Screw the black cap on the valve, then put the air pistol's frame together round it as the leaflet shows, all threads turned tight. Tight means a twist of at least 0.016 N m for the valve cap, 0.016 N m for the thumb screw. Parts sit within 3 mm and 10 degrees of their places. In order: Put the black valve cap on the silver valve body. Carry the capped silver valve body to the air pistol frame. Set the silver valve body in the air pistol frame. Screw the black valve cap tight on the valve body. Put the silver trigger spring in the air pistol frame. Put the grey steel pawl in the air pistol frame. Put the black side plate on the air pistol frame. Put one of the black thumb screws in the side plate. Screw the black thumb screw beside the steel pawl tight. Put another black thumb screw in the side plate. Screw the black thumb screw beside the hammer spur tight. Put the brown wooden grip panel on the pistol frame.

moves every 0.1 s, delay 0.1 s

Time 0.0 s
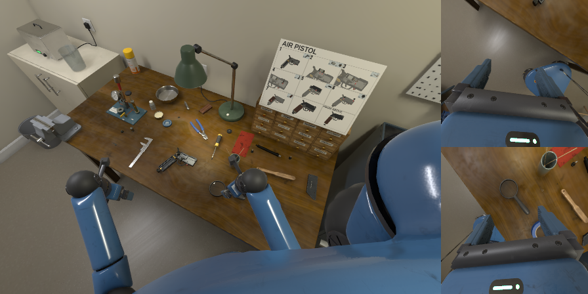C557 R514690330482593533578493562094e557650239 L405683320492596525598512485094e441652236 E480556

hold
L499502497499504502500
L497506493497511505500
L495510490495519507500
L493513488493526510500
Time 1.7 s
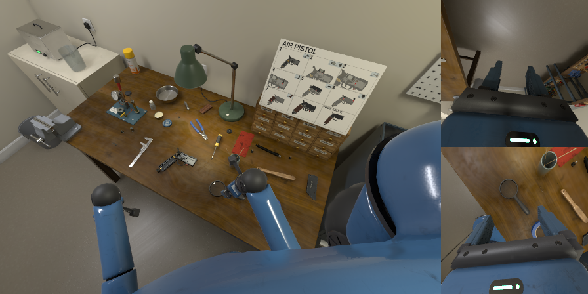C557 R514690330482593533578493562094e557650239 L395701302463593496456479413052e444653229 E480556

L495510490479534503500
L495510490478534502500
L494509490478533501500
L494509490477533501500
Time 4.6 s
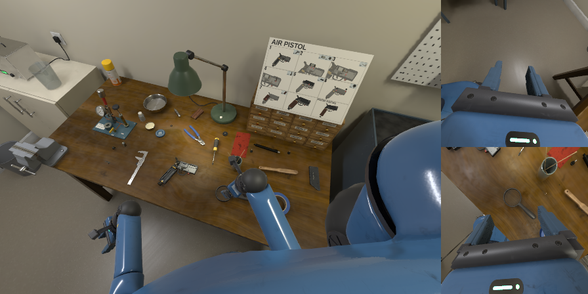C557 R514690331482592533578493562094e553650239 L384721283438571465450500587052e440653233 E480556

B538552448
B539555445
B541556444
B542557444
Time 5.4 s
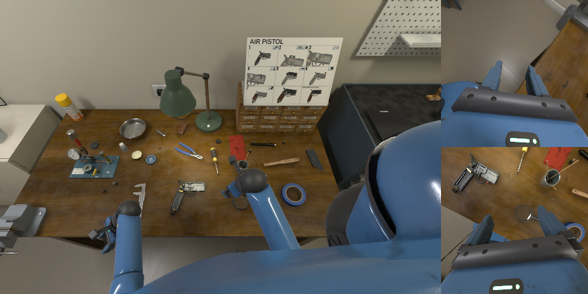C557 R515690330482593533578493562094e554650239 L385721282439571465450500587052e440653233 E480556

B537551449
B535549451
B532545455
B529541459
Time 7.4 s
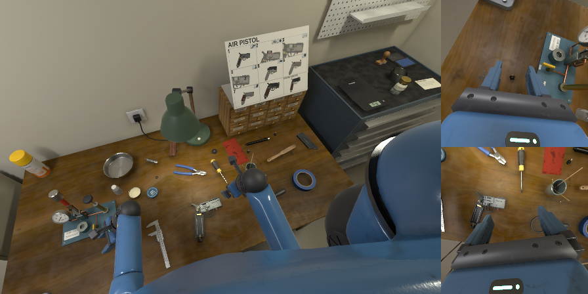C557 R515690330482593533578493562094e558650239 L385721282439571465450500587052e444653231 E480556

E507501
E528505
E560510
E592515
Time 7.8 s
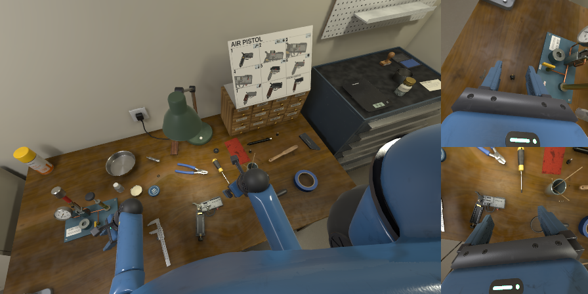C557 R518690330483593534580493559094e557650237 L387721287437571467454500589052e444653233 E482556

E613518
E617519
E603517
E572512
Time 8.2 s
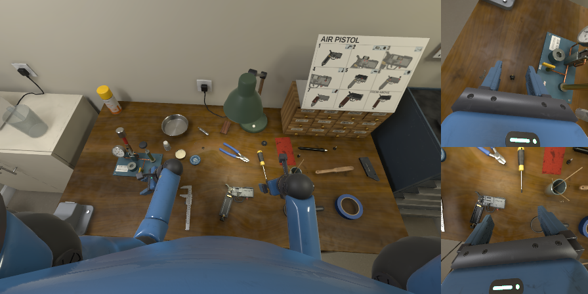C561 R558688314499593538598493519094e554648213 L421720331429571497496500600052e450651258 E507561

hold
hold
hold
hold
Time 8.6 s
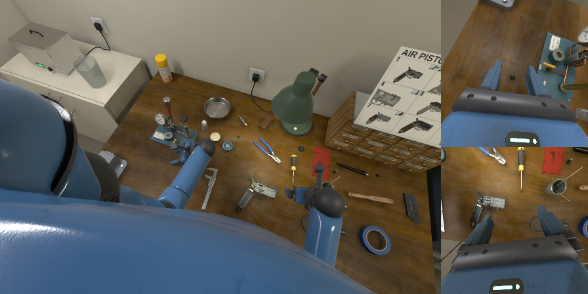C563 R576688298508593537600493495094e548648202 L447719348431571514520500598052e457651271 E521563

hold
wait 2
L500490500501499499500
L500480500503497497500
L500482500509489491500
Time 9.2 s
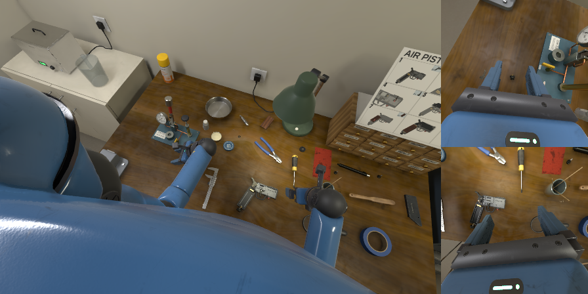C563 R577688298509593537600493494094e548648201 L448716348432571515519498598052e457651269 E522563

L500488499515480485500
L501493500517474482500
L502496501517471480500
L502501501516469480500
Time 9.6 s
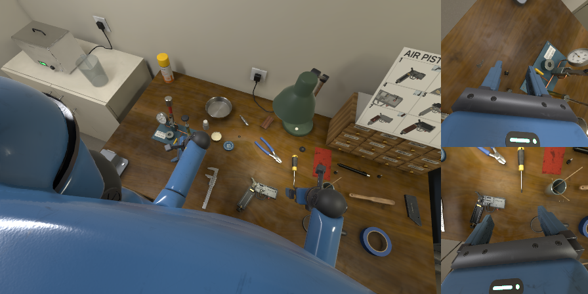C563 R577688298509593537600493494094e548648202 L448711348443581512491479597052e456651267 E522563

L502505501515468480500
L501507501512467481500
L501507500510466481500
L501506501508465481500
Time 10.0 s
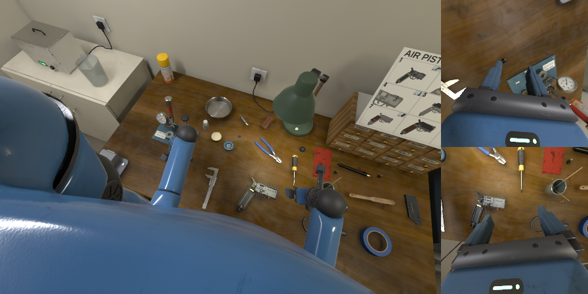C563 R577688298509593537600493494094e548648201 L449713349468594508433471569052e455651265 E522563

L501506500506465481500
L501506500503465482500
L501506500501464482500
L501506500499464482500
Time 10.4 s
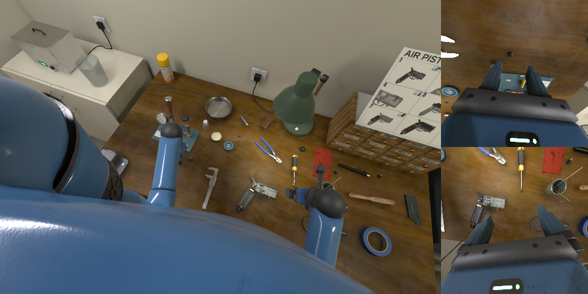C563 R577688298509593537600493494094e548648201 L449716349493600505403492521052e455651267 E522563

L501507500496464483500
L501506500493464484500
L501506500492464484500
L500507500490465484500
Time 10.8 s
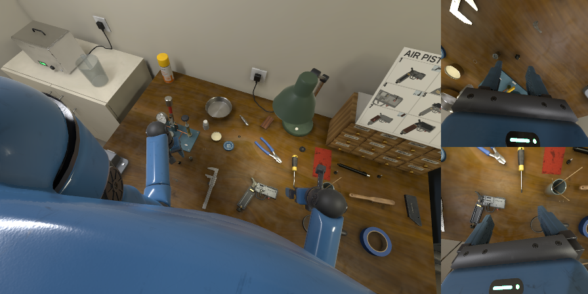C563 R577688298509593537600493494094e548648201 L450719349517598500408516465052e454651272 E522563

L500507500487466484500
L501507501485466485500
L501507500483467486500
L500507500482469486500
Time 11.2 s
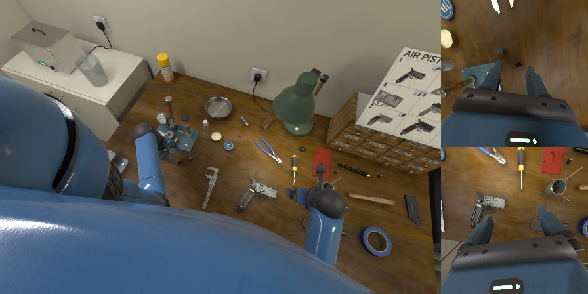C563 R577688298509593537600493494094e548648201 L450722349541591496444522420052e450650279 E522563

L500508500482472487500
L500510500483477490500
L500511500486483493500
L500513500493491496500
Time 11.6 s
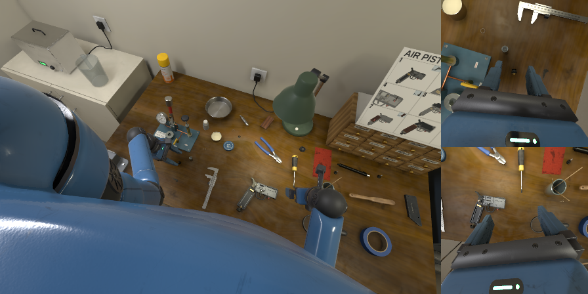C563 R577688298509593537600493494094e548648201 L450726349558581493480506402052e446648285 E522563

L500515500
L500510500
hold
hold
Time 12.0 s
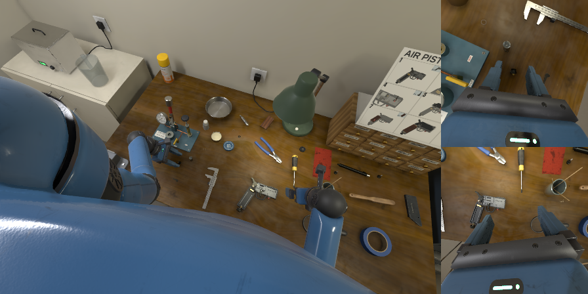C563 R577688298509593537600493494094e548648201 L450732349561579493488500401052e444647290 E522563

hold
L500503499500500500477
L500506500499499500500
L500508500
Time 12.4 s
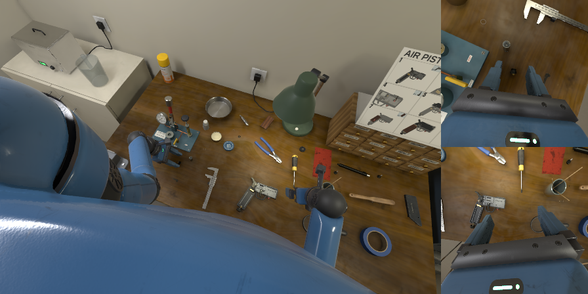C563 R577688298509593537600493494094e548648201 L450732349561579493488500401052e444647290 E522563

L500508500500499500500
L500508500
L500507500500499500500
L500506500
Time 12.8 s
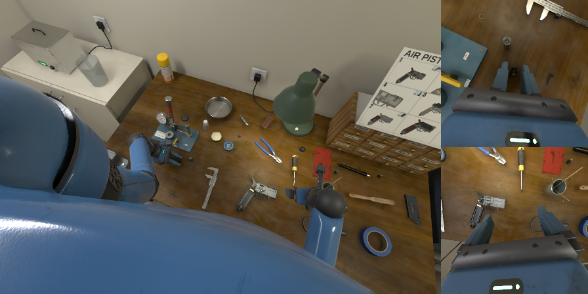C563 R577688298509593537600493494094e548648201 L450736349562579493489500401029e442646293 E522563

L500505500
L500504500
L500502500
hold
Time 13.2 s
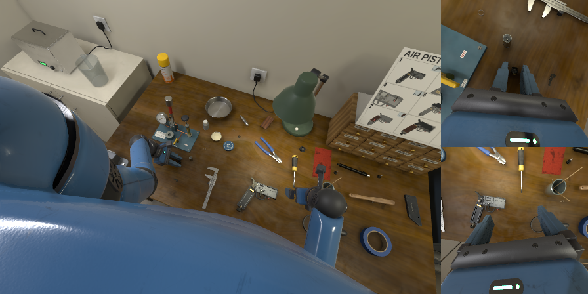C563 R577688298509592537600493494094e548648202 L450738349562578494490500401028e441645294 E522563

hold
L500501500500498501500
L500500500500497501483
L500500500500498500500
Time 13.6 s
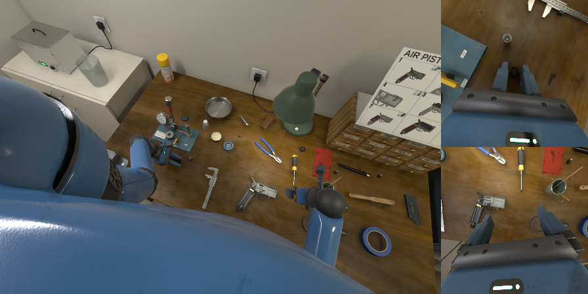C563 R577688298509593537600493494094e548648201 L450738349561579495491500400029e442646293 E522563

hold
hold
hold
hold
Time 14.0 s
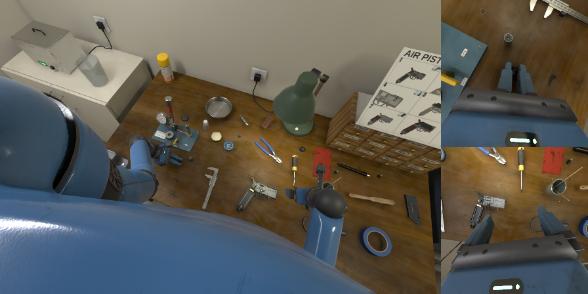C563 R577688298509593537600493494094e548648201 L450738349561579496493500400015e442646293 E522563

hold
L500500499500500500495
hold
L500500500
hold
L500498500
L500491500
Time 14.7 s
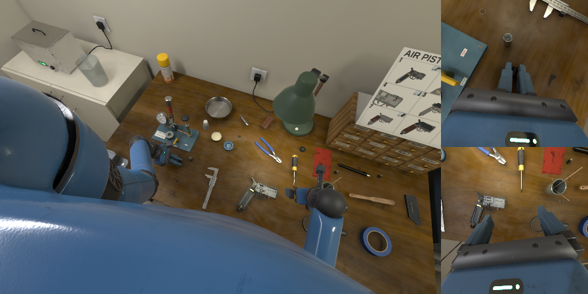C563 R577688298509593537600493494094e548648201 L450737349561579496493500400015e442646292 E522563

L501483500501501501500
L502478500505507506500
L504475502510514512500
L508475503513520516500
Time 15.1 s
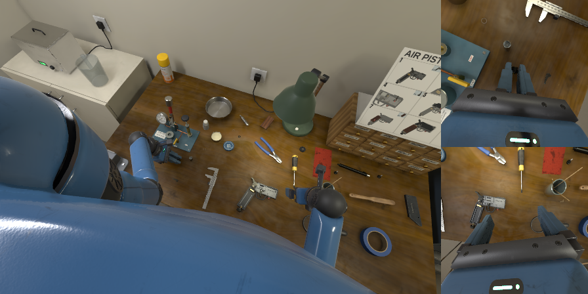C563 R577688298509593537600493494094e548648201 L451730349556583496485505401016e446648286 E522563

L511478504514525519500
L512481506512528520500
L513483508510528520500
L515485508508526519500
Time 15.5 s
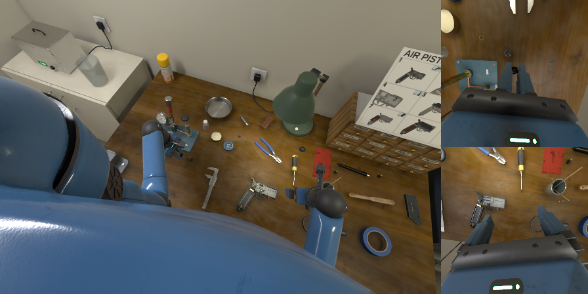C563 R577688298509593537600493494094e548648202 L455720352528596497446513417015e453650276 E522563

L516489508506524518500
L514500507503520514500
L511509506501514510500
L506514503501507505500
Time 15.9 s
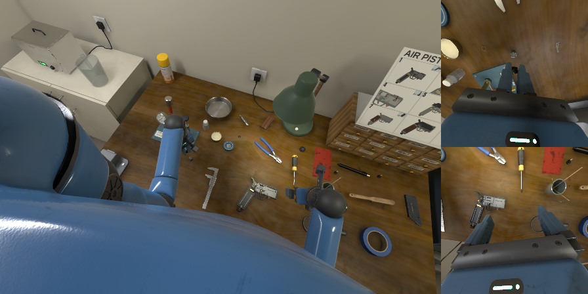C563 R577688298509593537600493494094e548648201 L462719355501600499419500442015e456650276 E522563

L502514502
L500509500
hold
hold
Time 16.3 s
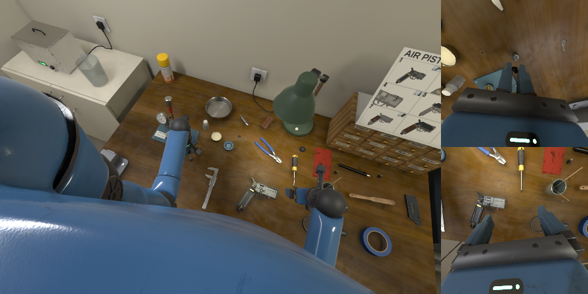C563 R577688298509593537600493494094e548648201 L463723355500600500418500443015e456650277 E522563

hold
L501504499506500504500
L502508497513500509500
L502509496519500514500
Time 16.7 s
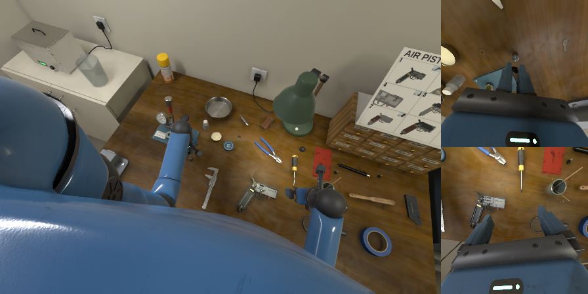C563 R577688298509593537600493494094e548648201 L463725355493599510418500443015e456651271 E522563

L502508496523500516500
L502508496522500515500
L502508498518500512500
L501509500512501507500
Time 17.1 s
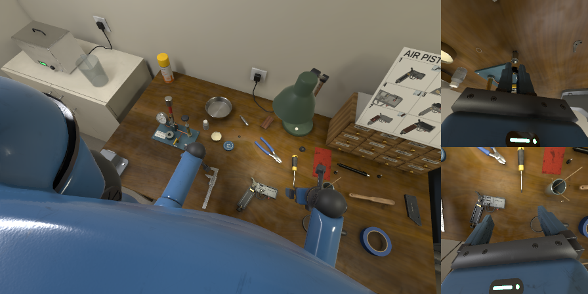C563 R577688298509592537600493494094e548648202 L464728354474589537418500443015e454651262 E522563

L500510500506501504500
L500507500
L500504500
L500502500
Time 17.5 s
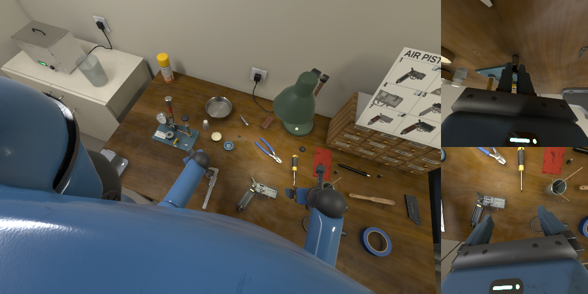C563 R577688298509593537600493494094e548648201 L464732353470584544417500444015e453651259 E522563

hold
L499500501
hold
L499500501
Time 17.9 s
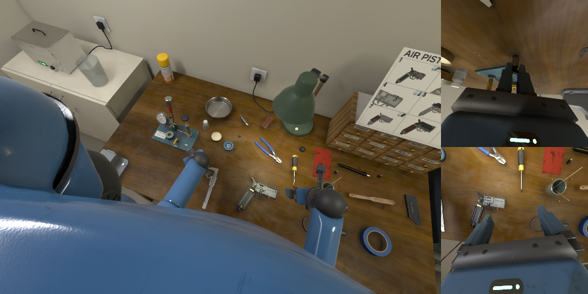C563 R577688298509593537600493494094e548648201 L464732354470584544417500444015e453651260 E522563

L499500501
L499500501503499502500
L499501500507499505500
L500501499508500506500
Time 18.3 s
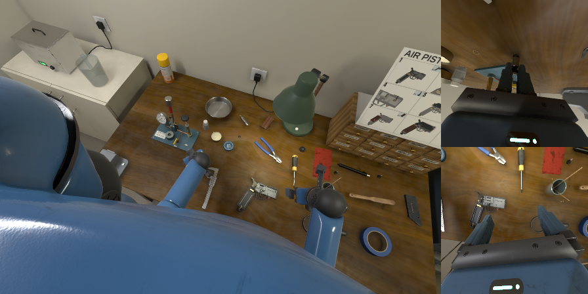C563 R577688298509593537600493494094e548648201 L463732354466581548418500443016e453651260 E522563

L501500499507501504500
L501501500504500502500
L500501500501500501500
L500501500
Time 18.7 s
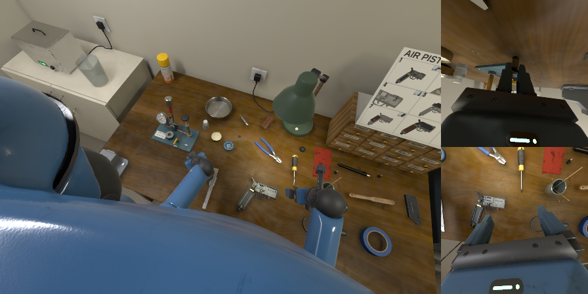C563 R577688298509593537600493494094e548648201 L464733354463576554418500443015e452651260 E522563

hold
hold
L500501500500500500515
hold
hold
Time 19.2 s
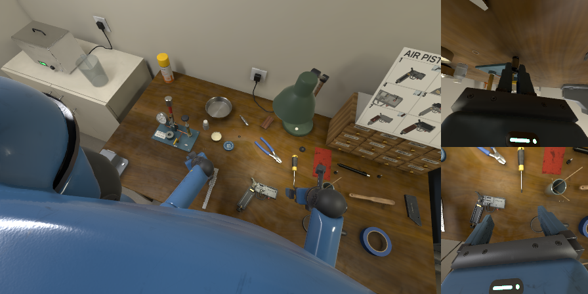C563 R577688298509593537600493494094e548648201 L464733354463576554418500443016e452651260 E522563

L500500500
hold
hold
L500497499499499498500
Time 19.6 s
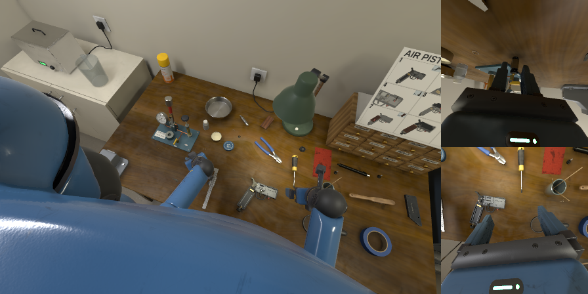C563 R577688298509593537600493494094e548648201 L464733354463576554418500443030e452651260 E522563

L501492498497498496500
L501490497493495491512
L501491498487490484500
L500492500483486480500
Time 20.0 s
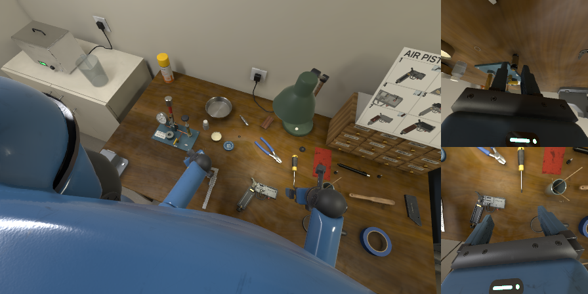C563 R577688298509593537600493494094e548648202 L464729353471586541423505436030e453651260 E522563

L500492502481485479500
L499493502481486480500
L499494503483488484500
L499495503486490489500
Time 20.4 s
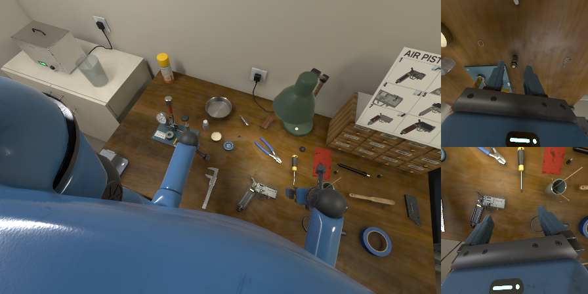C563 R577688298509593537600493494094e548648201 L464726354493599511440505420042e456651270 E522563

L498496502489492492500
L499497501493495495500
hold
hold
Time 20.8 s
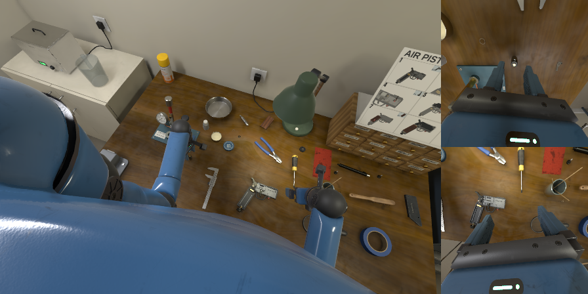C563 R577688298509593537600493494094e548648201 L463725355500600500447500415042e456650277 E522563

hold
L500504500500500500484
L500509500
L499510500
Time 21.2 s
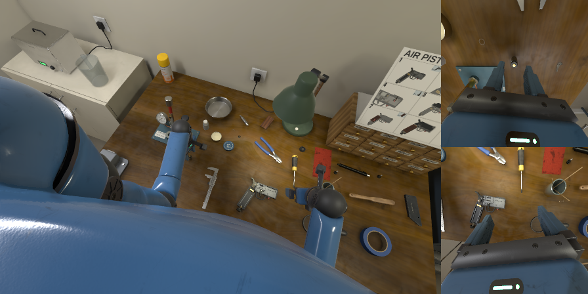C563 R577688298509593537600493494094e548648201 L463726355500600500447500415042e456650277 E522563

L499511500
L500510500
L500508500
L500506500
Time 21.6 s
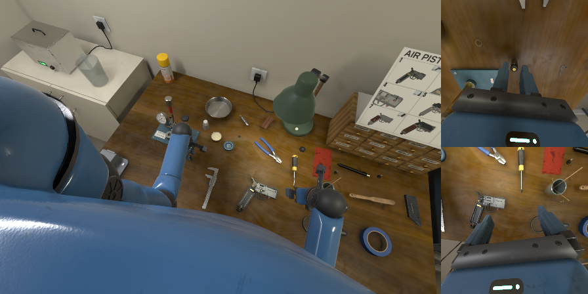C563 R577688298509593537600493494094e548648201 L463731355500600500447500415026e456650278 E522563

L500503500
L500501500
hold
L500500500500500500485
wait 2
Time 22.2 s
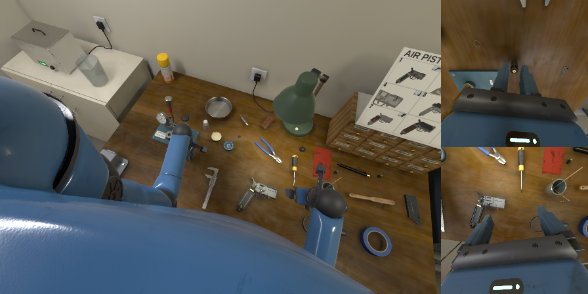C563 R577688298509593537600493494094e548648201 L463732355500600500447500415026e456650279 E522563

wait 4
L500500500500500500495
hold
hold
hold
L500501500500504500500
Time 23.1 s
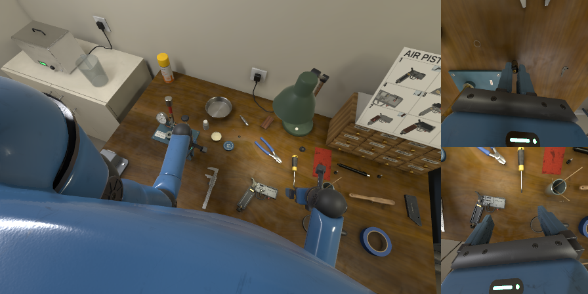C563 R577688298509593537600493494094e548648201 L463732355500600500447500415015e456650279 E522563

L500501500500523500500
L500501500500543500500
L500501500500552500500
L500501500500554500500
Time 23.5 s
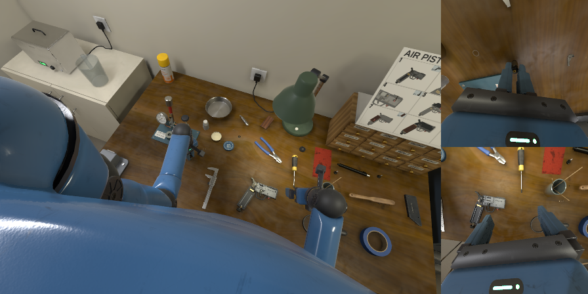C563 R577688298509593537600493494094e548648202 L463732355500600500422500438015e456650279 E522563

L500501500500555500500
L500501500500555500500
L500501500500554500500
L500501500500554500500
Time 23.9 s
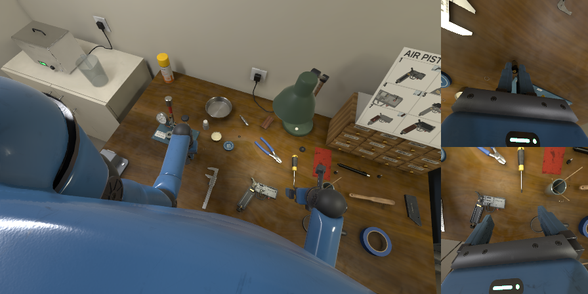C563 R577688298509593537600493494094e548648201 L463732355500600500403500525015e456650279 E522563

L500501500500555500500
L500501500500555500500
L500501500500554500500
L500501500500554500500
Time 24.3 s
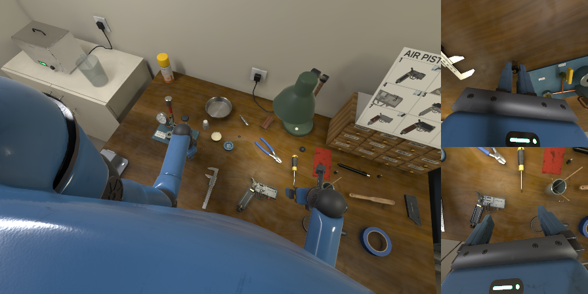C563 R577688298509593537600493494094e548648201 L463732355500600500445500583015e456650279 E522563

L500501500500555500500
L500501500500555500500
L500501500500554500500
L500501500500554500500
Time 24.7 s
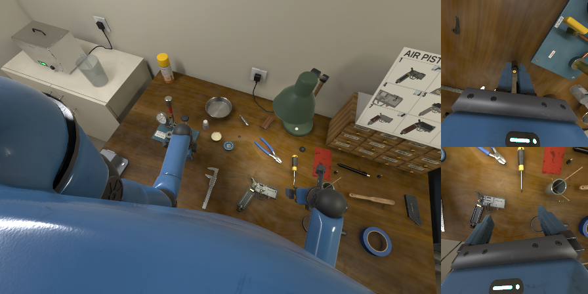C563 R577688298509593537600493494094e548648201 L463732355500600500533500594015e456650279 E522563

L500501500500555500500
L500501500500551500500
L500501500500532500500
hold
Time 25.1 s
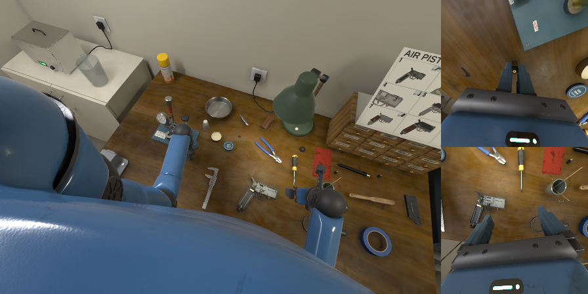C563 R577688298509593537600493494094e548648201 L463732355500600500589500546015e456650279 E522563

hold
hold
R497503500501494497460 L500490500
R493506501501486493460 L503478499499501499500
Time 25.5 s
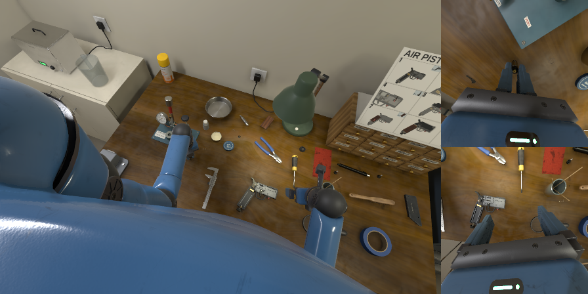C563 R576688298509592537600492495094e548647201 L463732355500600500591500542015e456650278 E522563

R491508500502478489460 L516471493497505498500
R490508500502473486500 L532472486494508497500
R490509500502469483460 L545480480492511495500
R491509501503467481464 L553488477491513493500
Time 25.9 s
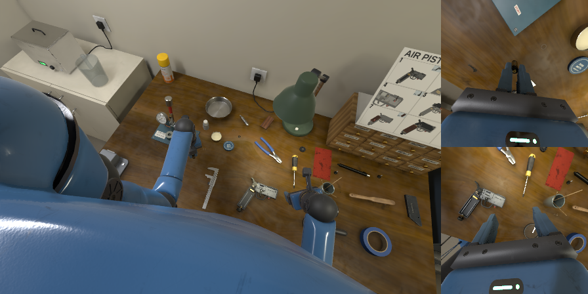C563 R572691299511590543592474530060e549646195 L473720351503600494594499534015e458650276 E522563

R491509500502467480500 L556493476490515492500
R491508500501468479500 L557495476489516490500
R491508501501468478500 L557496476488517488500
R491508501501468477500 L557495476489518487500
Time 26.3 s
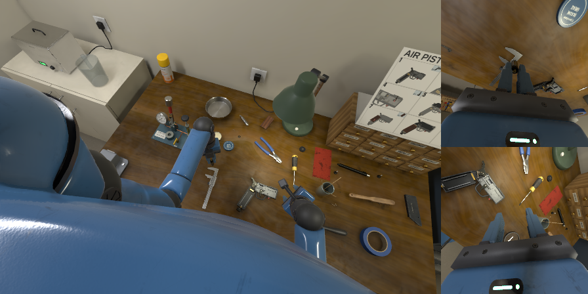C563 R568695299515584552554449567033e552643188 L498717340512597477599490512015e462649281 E522563

R492508501501469477500 L557495476489517486500
R492508500500469476500 L557495475490517486500
R492507500500470475500 L557494475491516485500
R492507501500471474500 L557495476491514485500
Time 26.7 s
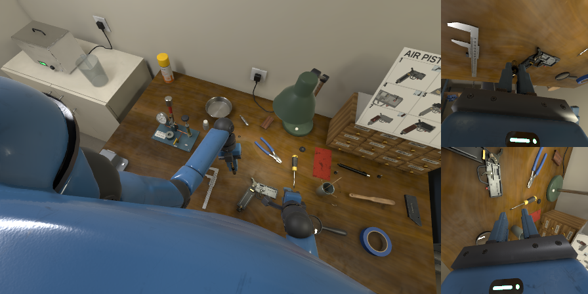C563 R565699299518579559503439580031e556642185 L519716330521589460596474491015e467648286 E522563

R493508501499472473500 L555495477492512486500
R493508502499472473500 L552495479494510487500
R492508502499473472500 L544496482496508490500
R493508502498474471500 L536496485497505492500
